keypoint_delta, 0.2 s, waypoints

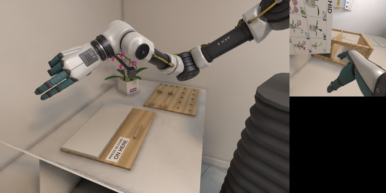R -235 179 409, -84 53 11, -14 0 -99, 96, tips 15 -12 123, 24 105 124, 6 106 125, -10 40 66, -22 39 60. Base. Camera 1333, 1 46 89, 100 -2 0

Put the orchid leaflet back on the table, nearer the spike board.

R502499502499500500499499500t500500500i500500500m500500500r500501500l500500500 B530534549
